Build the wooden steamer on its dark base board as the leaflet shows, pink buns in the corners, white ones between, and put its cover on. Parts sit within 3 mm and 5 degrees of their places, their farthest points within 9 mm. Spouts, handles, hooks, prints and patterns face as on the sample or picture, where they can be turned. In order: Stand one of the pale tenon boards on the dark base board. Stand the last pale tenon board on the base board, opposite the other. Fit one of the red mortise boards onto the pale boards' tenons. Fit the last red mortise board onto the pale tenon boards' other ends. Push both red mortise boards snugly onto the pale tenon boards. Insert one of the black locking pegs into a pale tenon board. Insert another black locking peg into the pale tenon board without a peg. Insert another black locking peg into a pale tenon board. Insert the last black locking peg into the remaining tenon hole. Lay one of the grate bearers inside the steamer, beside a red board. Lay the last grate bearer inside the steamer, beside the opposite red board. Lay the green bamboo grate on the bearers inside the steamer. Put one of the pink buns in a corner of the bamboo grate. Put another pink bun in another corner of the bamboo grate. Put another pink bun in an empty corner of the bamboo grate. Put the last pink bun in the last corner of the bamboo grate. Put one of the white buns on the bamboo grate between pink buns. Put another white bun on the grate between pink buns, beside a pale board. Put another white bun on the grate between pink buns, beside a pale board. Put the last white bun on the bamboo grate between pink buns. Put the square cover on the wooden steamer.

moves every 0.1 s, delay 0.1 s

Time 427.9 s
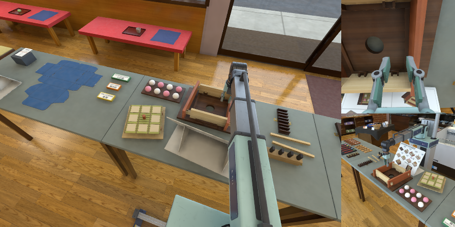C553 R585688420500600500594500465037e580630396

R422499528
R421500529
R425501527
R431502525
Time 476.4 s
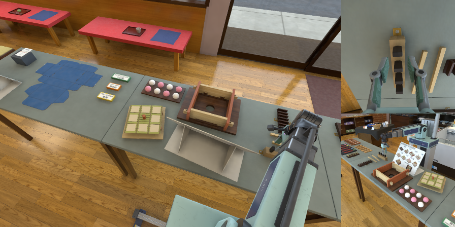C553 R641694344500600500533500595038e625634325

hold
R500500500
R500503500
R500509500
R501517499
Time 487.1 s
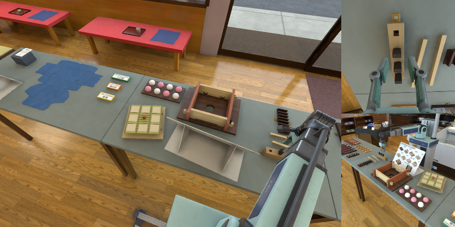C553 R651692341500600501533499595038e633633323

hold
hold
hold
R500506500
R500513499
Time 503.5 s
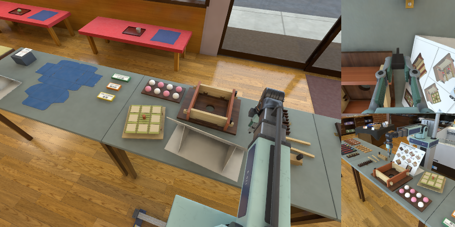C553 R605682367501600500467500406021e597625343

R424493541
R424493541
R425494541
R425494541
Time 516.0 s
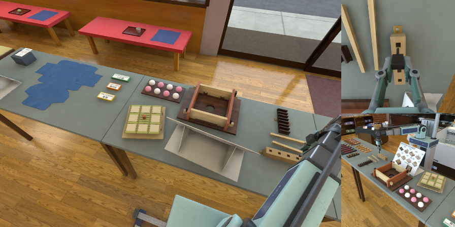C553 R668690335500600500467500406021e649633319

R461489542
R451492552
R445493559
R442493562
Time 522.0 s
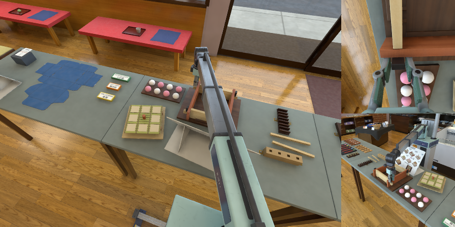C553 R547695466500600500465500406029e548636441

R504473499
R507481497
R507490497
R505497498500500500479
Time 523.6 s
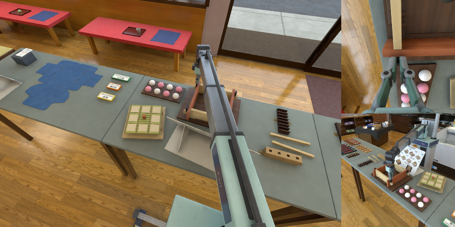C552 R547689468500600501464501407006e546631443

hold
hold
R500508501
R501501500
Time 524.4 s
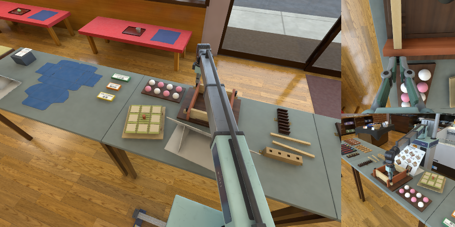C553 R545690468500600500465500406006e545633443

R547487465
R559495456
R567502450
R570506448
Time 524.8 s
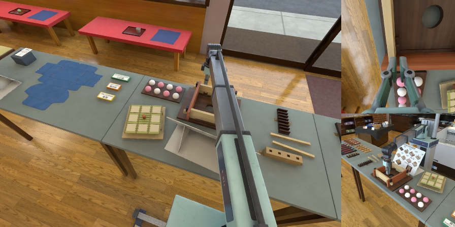C553 R565685454500600501465500406006e561627431

R571509448499499500500
R571510448
R571510448
R570510447
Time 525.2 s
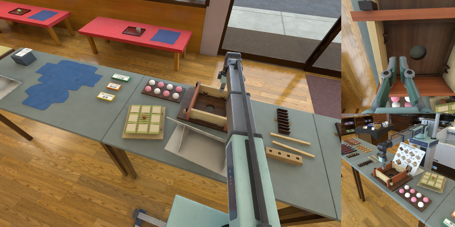C553 R587687437499600500466500406006e581629414

R570510447
R570510447500500499528
R571510448
R571510448
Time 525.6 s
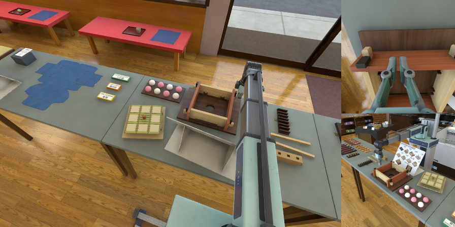C553 R610691420500600500466500406006e600632398

R571510448
R570510447
R570510447
R570510447
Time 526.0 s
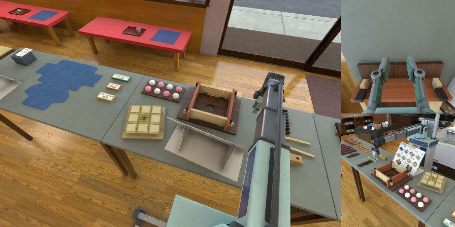C553 R636694400500600500466500406034e624635378

R571510448
R571510448
R571512448
R569514449
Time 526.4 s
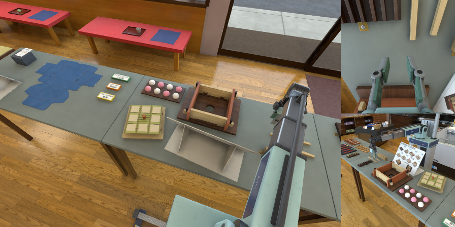C553 R656697385500600500466500406034e639637367

R563518453
R555522459
R540523470
R524521482
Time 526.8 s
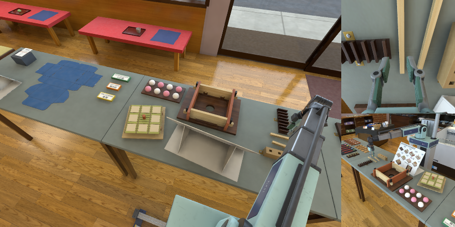C553 R676703370500600500466500406034e657642354

R511514491
R504507497
hold
hold
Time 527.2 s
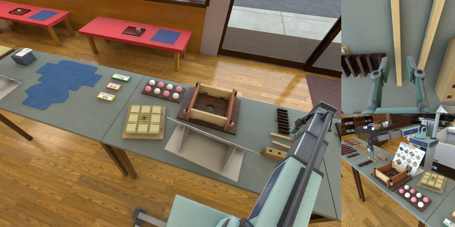C553 R681708367500600500466500406034e663647350

hold
R500505500
R500510500
R500519500
R500524500
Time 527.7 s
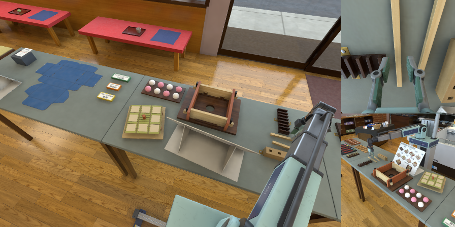C553 R681709367500600500466500406034e663649350

R500523500
R500517501
R500510500
R499505500
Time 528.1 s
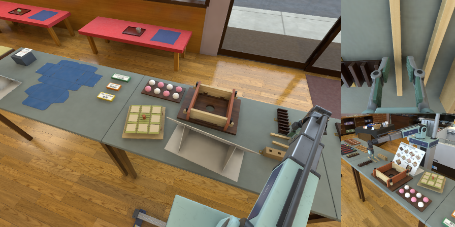C553 R681716367500600500466500406034e663655350

hold
hold
R500500500500499500466
hold
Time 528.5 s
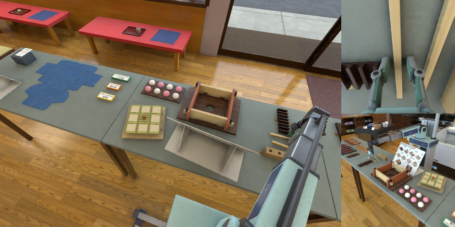C553 R680717367500600500466500406034e663655350

hold
hold
hold
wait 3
R500493500
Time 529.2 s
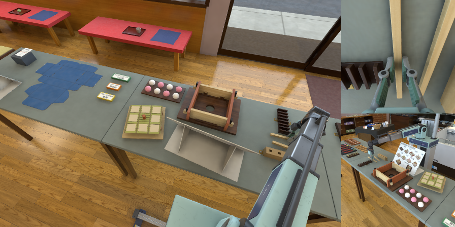C553 R680717367500600500467500406013e663655350

R499483501
R496465502
R491449504
R480439510
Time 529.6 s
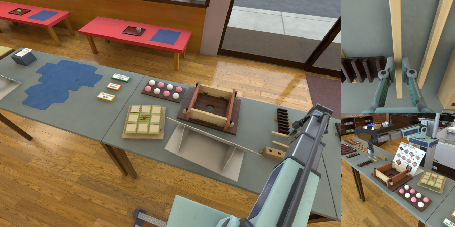C553 R679708368500600500467500406013e662647350

R468438516
R452449524
R439462531
R428478536
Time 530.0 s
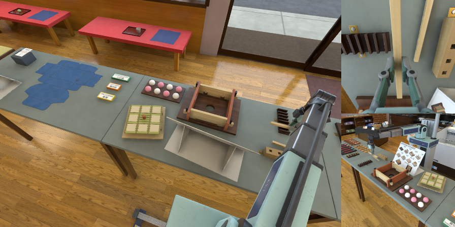C553 R669692373501600500467500406013e654635353

R423489539500497501500
R421496540500490501500
R420499540500482501500
R419500541500474500500
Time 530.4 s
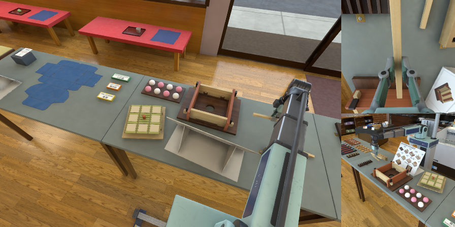C553 R645688386500600500472500404013e634630364

R419500540500468500500
R420500540501464500500
R420500540500462501500
R420500541500462501500
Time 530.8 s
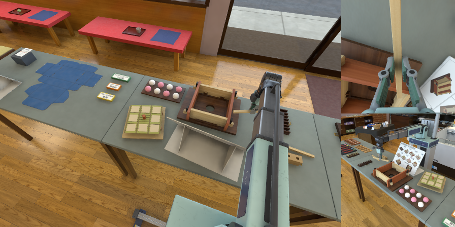C553 R618688399501600500507500400013e611630375

R420500541500462501500
R420500541500462501500
R420500540500462501500
R420500540500463501500
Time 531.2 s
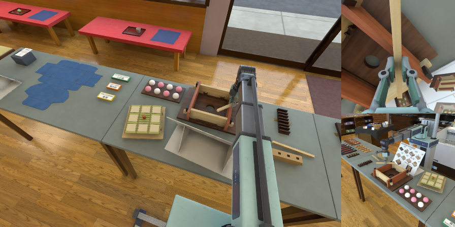C553 R593688413501600500548499412013e589630387

R421501540500465500500
R425502537501472500500
R433504534501480501500
R449506525500489501500
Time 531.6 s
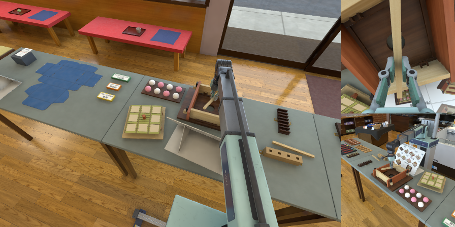C553 R565688427501600500578499438013e562630402

R466507517500494501500
R482505509
R492503504
hold
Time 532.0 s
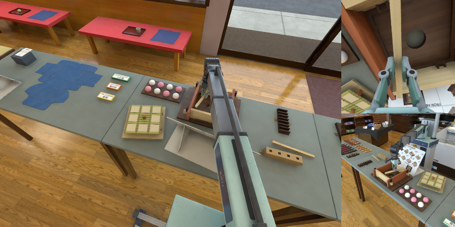C553 R556690431500600500582500442013e556632406

hold
hold
hold
R500505500
R500510500
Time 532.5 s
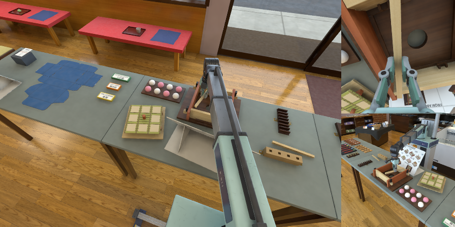C553 R556690431500600500582500442013e555632406

R500515500502497502500
R500516499504494505500
R501515499505491507500
R501513499505489509500
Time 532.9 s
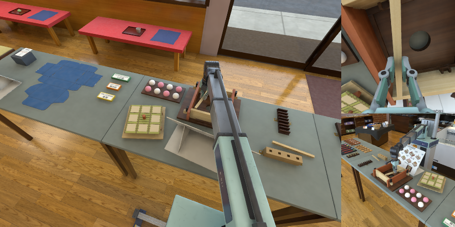C553 R556695431496600503584505446013e557636404

R501512500505489509500
R501512500505488510500
R501513499505489510500
R501514499505489510500
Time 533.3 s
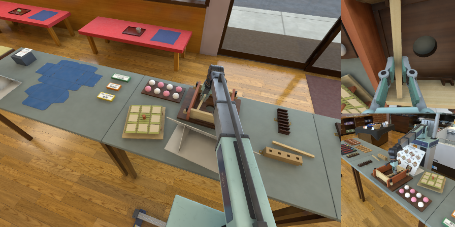C553 R556699431486599507589516457013e561639403

R501514500504492507500
R500514500502495504500
R500512500501497502500
R500510500
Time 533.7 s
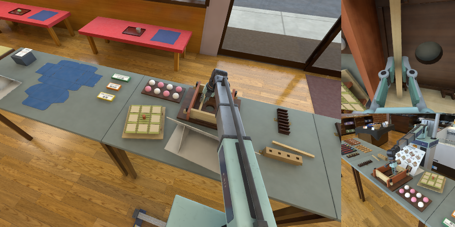C553 R556703431478597509591524465013e566644401

R501506500
R501504500
R502502499
R502501499499500498500
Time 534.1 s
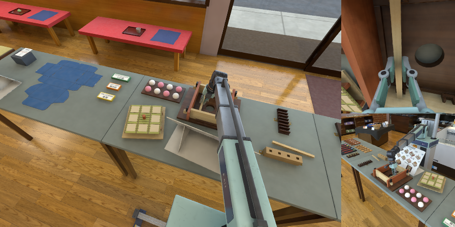C553 R557706431477597509591525466013e567647401

R501501500498500495500
R500501500497500491500
R498501501496500487500
R498502501495500486500
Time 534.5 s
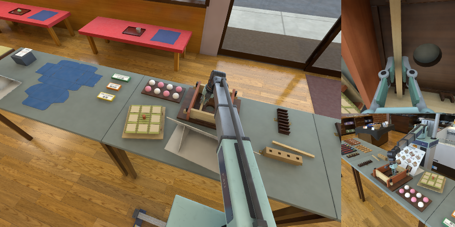C553 R557706431483598507592518466013e565647402

R498503501495500486500
R498504501495500488500
R498505501
R499505500
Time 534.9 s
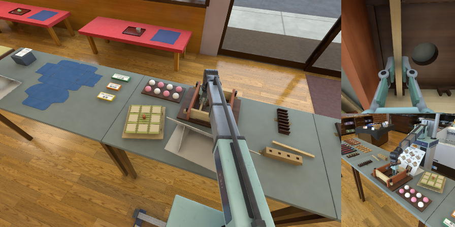C553 R556707431498600501594502466013e557646405

hold
hold
hold
R499500500500500500511
hold
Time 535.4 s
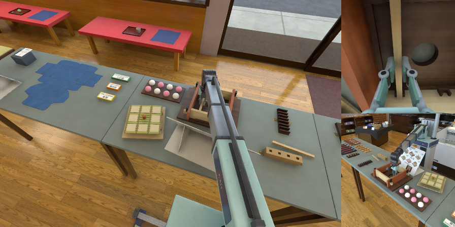C553 R556708431500600501594500465013e555647406

hold
hold
R500499500
R500493500
R501484500
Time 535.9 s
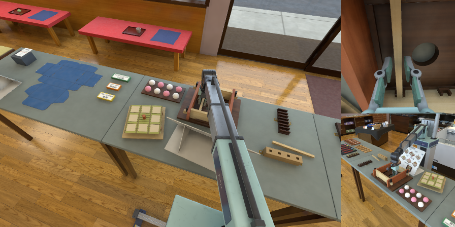C553 R556708431500600500594500465024e555647406

R502469499
R506456497
R520453487500498500500
R536457476500495500500
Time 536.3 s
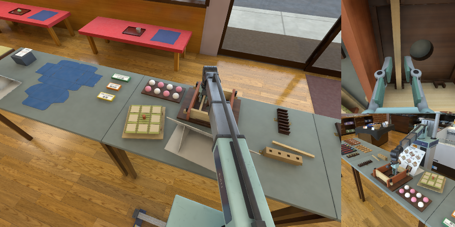C553 R556700431500600501594500465024e556640406

R554470464500489500500
R566481456500484500500
R572491453500478500500
R574496451500474499500
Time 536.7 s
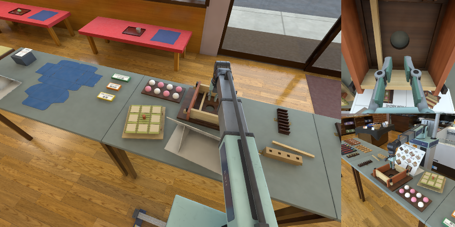C553 R574688419499600501597501477024e573630392

R575499451500472499500
R575500451500470499500
R575500451499470499500
R575500451499470499510
